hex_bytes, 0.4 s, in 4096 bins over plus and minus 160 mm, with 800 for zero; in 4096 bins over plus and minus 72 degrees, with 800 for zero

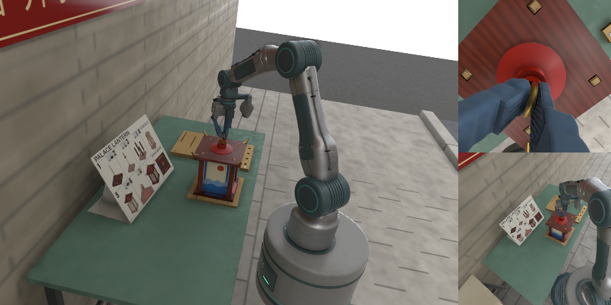R 54 702 1307, 0 100 0, 94 0 35, 7. Base. Camera 985, 6 51 86, 99 -11 0

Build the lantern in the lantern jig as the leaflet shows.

7E27CE7F68077FCCC5FFF800800800
